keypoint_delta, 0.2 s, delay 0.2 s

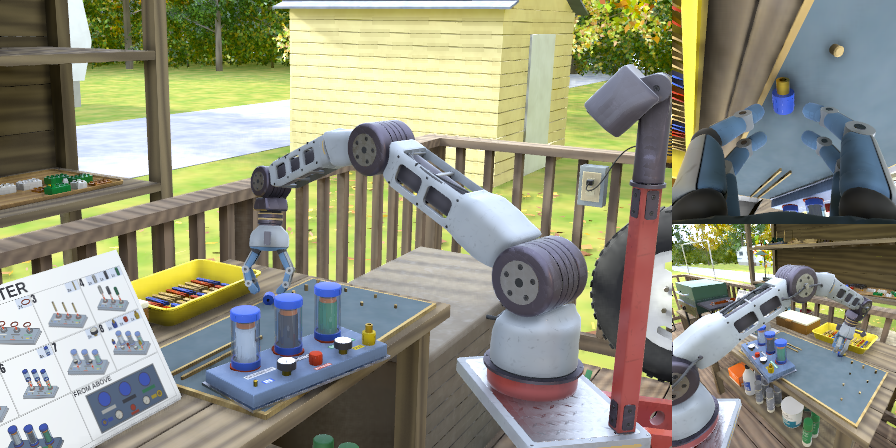R -153 614 1831, -2 97 -26, 100 1 -5, 42, tips 19 -29 146, 18 29 146, -18 29 146, -18 -29 146. Base. Camera 670, 0 24 97, 100 -1 0

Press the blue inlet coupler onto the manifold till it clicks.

R500520502510501498491500500t500505500i500495500m500493500r500505500 B500500500
